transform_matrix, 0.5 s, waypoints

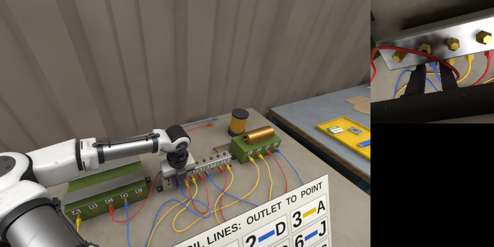R 604 -145 67, 2 0 -100, 0 -100 0, 23. Base. Camera 251 -32 628, 74 -30 -61, -37 -93 0
matrix: 1.000 0.000 0.023 0.604 -0.001 -1.000 0.003 -0.145 0.023 -0.003 -1.000 0.067; gripper: 0.023
base: 0.000 0.000 0.000

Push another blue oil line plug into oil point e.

matrix: 0.966 0.258 0.018 0.634 0.257 -0.966 0.009 -0.116 0.020 -0.005 -1.000 0.154
